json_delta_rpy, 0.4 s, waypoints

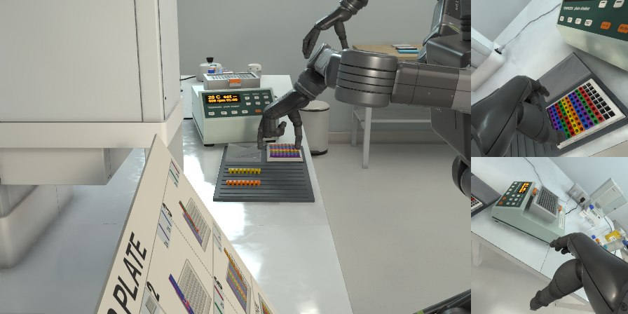R 344 -343 1060, 0 0 -100, 100 0 0, 96, tips 15 -12 123, 21 106 124, 4 106 125, -13 107 122, -28 104 102. L 494 23 896, 0 0 -100, -100 1 0, 50, tips 15 -3 125, 15 -92 126, 6 -44 74, -10 -40 66, -21 -39 59. Base. Camera 538 1297 1280, 5 -95 -31, -100 -4 -1

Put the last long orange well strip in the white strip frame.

{"right": {"position": {"x": 0.0, "y": -0.4, "z": -0.2}, "thumb": {"thumb_x": -0.1, "thumb_y": 0.0, "thumb_z": 0.0}}, "left": {"position": {"x": 64.6, "y": 141.6, "z": -1.0}, "rotation": {"roll": 0.1, "pitch": 0.0, "yaw": 0.0}, "grip": 0.57, "thumb": {"thumb_x": 0.0, "thumb_y": 3.2, "thumb_z": -0.8}, "index": {"index_x": 0.0, "index_y": -2.0, "index_z": -0.9}, "middle": {"middle_x": 0.0, "middle_y": 0.0, "middle_z": 0.5}, "ring": {"ring_x": 0.0, "ring_y": 0.0, "ring_z": 0.3}, "little": {"little_x": 0.0, "little_y": 0.6, "little_z": 0.7}}}
